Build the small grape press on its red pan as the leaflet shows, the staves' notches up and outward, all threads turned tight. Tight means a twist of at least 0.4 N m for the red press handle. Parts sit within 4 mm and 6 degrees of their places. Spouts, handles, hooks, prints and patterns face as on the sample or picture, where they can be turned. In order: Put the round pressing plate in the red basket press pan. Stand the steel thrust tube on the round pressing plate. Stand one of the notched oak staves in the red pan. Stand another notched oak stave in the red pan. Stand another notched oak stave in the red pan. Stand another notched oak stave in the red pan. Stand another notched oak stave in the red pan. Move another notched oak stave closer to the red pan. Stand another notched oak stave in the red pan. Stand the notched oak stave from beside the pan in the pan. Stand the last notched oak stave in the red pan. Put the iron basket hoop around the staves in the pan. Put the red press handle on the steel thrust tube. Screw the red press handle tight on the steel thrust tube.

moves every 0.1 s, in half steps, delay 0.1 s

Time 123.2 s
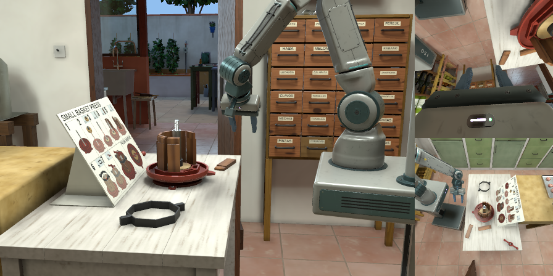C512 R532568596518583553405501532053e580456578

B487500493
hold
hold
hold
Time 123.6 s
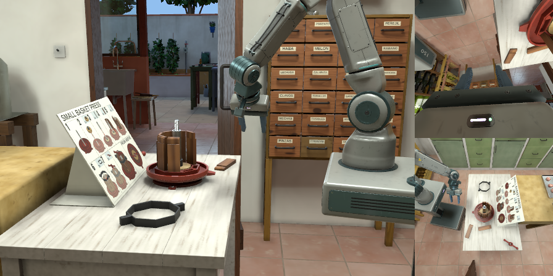C512 R537568597519583552406501534053e587456577

hold
hold
hold
R496506514
R490514532498502501500
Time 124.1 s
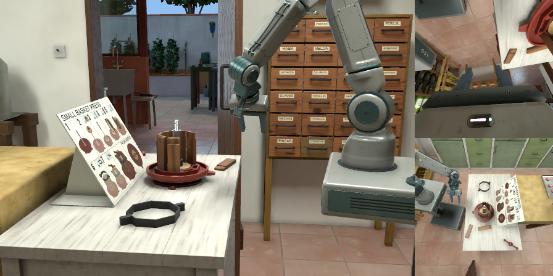C512 R537568597519583552406501534053e587456577

R484526555496502501500
R477536572494502502500
R475540585494502502500
R473542591494502502500
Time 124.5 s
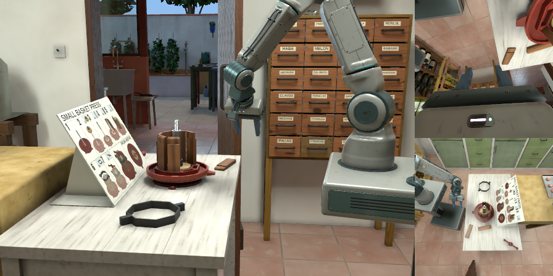C512 R533574609519585550406501535053e583458582

R471544593494502502500
R471544593494502502500
R471544593495502504500e472538563
R473544591495504504500e475540566
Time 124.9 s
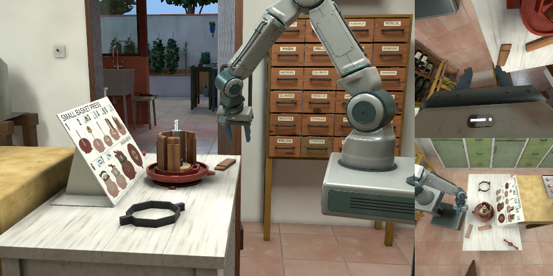C512 R527583628519587545407501537053e575464593

R473544591495504504500
R471542590494502502500
R473540586494502502500
R475536579495502504500
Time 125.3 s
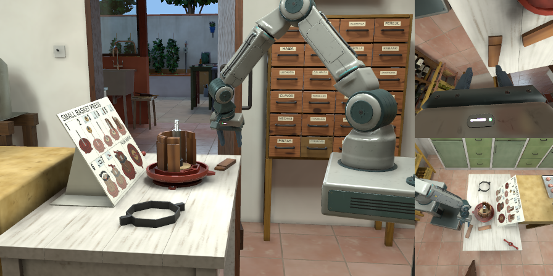C512 R521592646518589541408501539053e570473607

R482528560
R488518539498500501500
R494508518498500501500
hold
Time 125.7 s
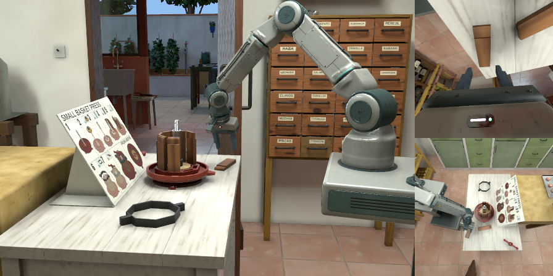C512 R518598658518591539409501540053e567481615

R500500500
hold
hold
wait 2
R500512500
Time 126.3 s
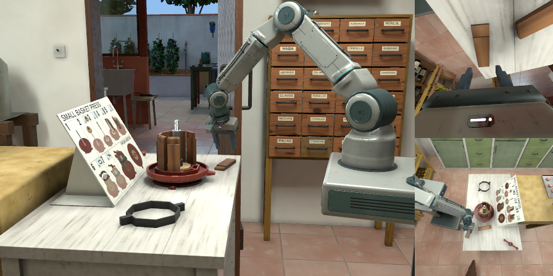C512 R518598658517591538409500540053e567481615

R501524502500502500500
R501538504e487522516
R502542506500502500500
R504542505
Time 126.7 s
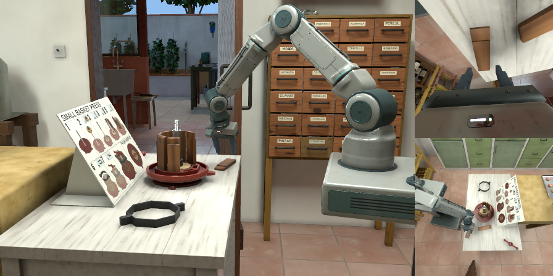C512 R518603658518591538409500541053e565484617

R503538503
R501530502
R500522503
R500512500
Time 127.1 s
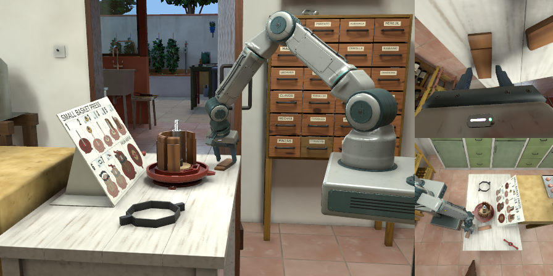C512 R519611659518591538409500542053e562488619

R500506500500502500500
hold
hold
hold
R502498499500500500473
